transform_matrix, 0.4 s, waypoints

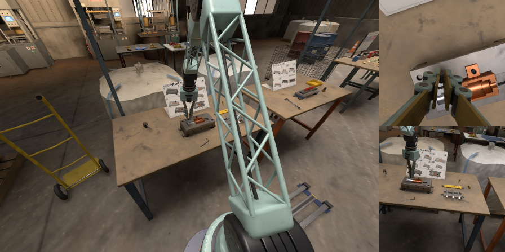R 828 -186 117, 1 1 -100, -42 -91 -1, 8. Base. Camera 56 174 775, 67 -32 -67, -43 -90 0
matrix: 0.907 -0.420 0.006 0.828 -0.420 -0.907 0.006 -0.186 0.002 -0.008 -1.000 0.117; gripper: 0.008
base: 0.000 0.000 0.000

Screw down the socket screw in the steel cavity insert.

matrix: 0.968 -0.252 0.003 0.829 -0.252 -0.968 0.002 -0.185 0.002 -0.002 -1.000 0.117; gripper: 0.023
